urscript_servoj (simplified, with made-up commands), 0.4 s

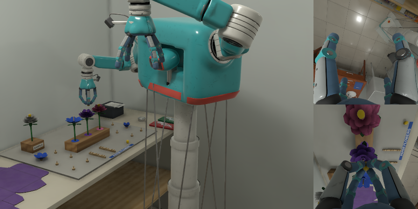R joints -28 48 24 120 55 -100 -70, 198 -543 1031, 0 -1 -100, 34 94 -1, 9, tips 0 -10 123, 11 0 123, 0 11 123, -11 0 122. L joints 89 72 -55 99 -71 111 -38, 425 313 1393, 0 0 -100, 0 -100 0, 126, tips 0 73 123, 73 0 123, 0 -73 123, -73 0 123. Torso joints 672. Base. Camera 1009 1225 1590, -55 -78 -29, -82 57 0
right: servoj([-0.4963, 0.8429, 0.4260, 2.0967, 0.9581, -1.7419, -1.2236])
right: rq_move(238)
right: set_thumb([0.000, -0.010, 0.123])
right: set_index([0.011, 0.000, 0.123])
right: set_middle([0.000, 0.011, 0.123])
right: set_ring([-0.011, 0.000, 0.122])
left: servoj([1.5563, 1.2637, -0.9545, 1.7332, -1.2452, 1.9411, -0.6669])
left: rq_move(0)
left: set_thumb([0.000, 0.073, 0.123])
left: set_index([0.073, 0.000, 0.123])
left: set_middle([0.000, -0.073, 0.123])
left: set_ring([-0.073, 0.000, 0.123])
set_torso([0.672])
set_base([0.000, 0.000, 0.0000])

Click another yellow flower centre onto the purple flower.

right: servoj([-0.4780, 0.8485, 0.4260, 2.0727, 0.9617, -1.7354, -1.2272])
right: rq_move(255)
right: set_thumb([0.000, 0.000, 0.117])
right: set_index([-0.003, 0.000, 0.114])
right: set_middle([0.000, -0.005, 0.113])
right: set_ring([0.003, 0.000, 0.115])
set_base([0.000, 0.000, 0.0005])
